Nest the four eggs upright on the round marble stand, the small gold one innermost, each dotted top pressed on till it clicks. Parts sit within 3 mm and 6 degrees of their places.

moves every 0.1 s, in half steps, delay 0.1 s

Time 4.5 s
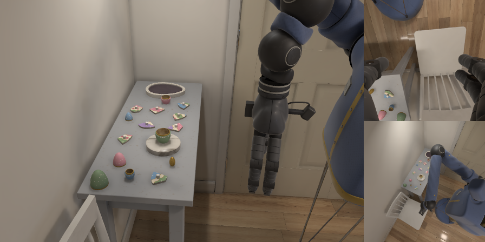C530 R545613398501600500477500403115t500428677i515565678m485565678e537495504

R451536581501498502500t500508500i500488500m500488500
R449538582t500508500i500488500m500488500
R449538582t500509500i500488500m500488500
R451536581t500509500i500488500m500488500e499522575
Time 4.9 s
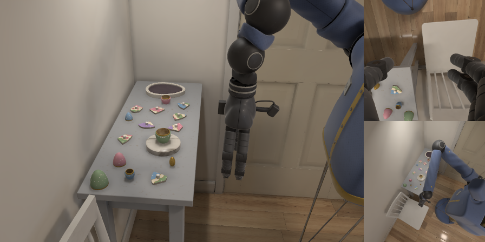C530 R533622417500600499478499402090t500438677i515550678m485550678e534501521

R451536583t500510500i500488500m500488500e502520572
R451538583502498501500t500510500i500488500m500488500
R451538581t500510500i500490500m500490500
R450538579500498500500t500512500i500495500m500495500
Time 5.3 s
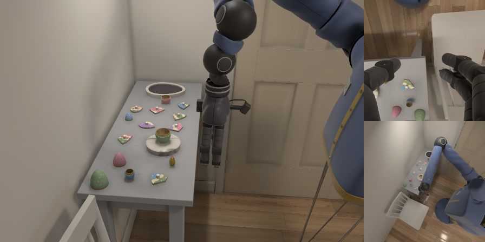C530 R522631436500600500479500402064t500450677i515536678m485536678e535506538

R450536579t500512500i500497500m500497500e507526569
R451536581t500512500
R450536579t500505499i500494499m500494499
R450538579502498501500t500503500i500499500m500499500
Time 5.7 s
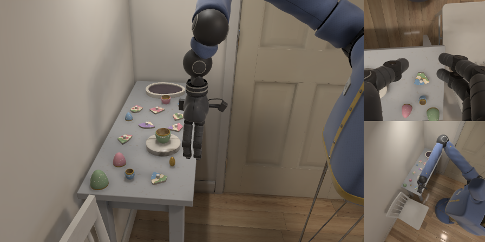C530 R510640454501600499480499402047t500463677i515533678m485533678e536512553

R452540579t500506499i500496499m500496499e509528554
R453538576t500502500i500502500m500502500e513522550
R461534566501500502500
R469530551
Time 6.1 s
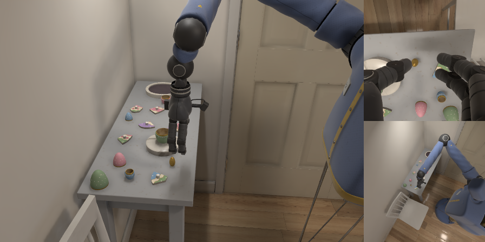C530 R501648470501600500481500402042t500467676i515531677m485531677e538517561

R478526533
R487520520
R494510508
hold
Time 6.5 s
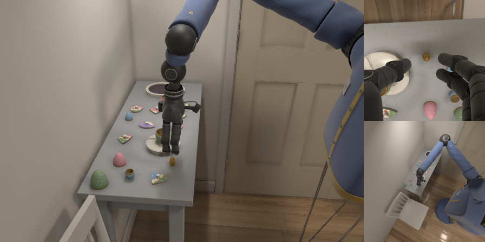C530 R496653477500600500481500402044t500466676i515533678m485533678e539521567

hold
hold
hold
R501496498
R503496495
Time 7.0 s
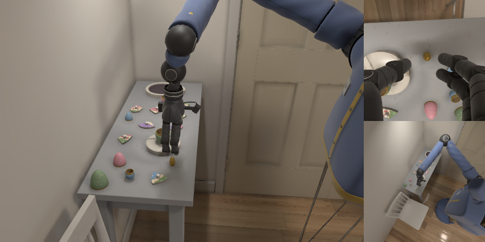C530 R496653477500600500481500402044t500466676i515533678m485533678e539521567

R503496495
hold
hold
R499516496t500504500i500496500m500496500
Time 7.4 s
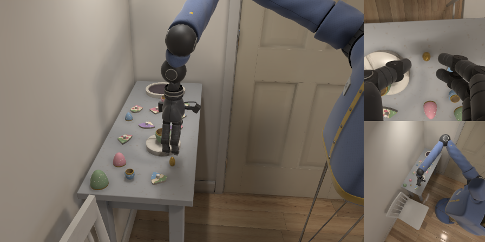C530 R496653477500600500481500402044t500466676i515533678m485533678e539521567

R495536497
R495544497t500504500i500496500m500496500e484532494
R497542497t500504500i500496500m500496500e486526494
R501536496t500504500i500496500m500496500e489526497
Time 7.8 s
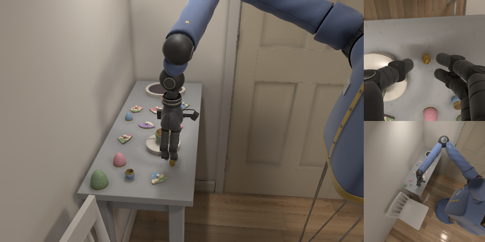C530 R495662477500600500481500402035t500471676i515528678m485528678e536527565

R501528498t500504500i500496500m500496500e492524500
R501516498t500504500i500496500m500496500
R501508498t500504501i500496501m500496501
Rt500504501i500496501m500496501
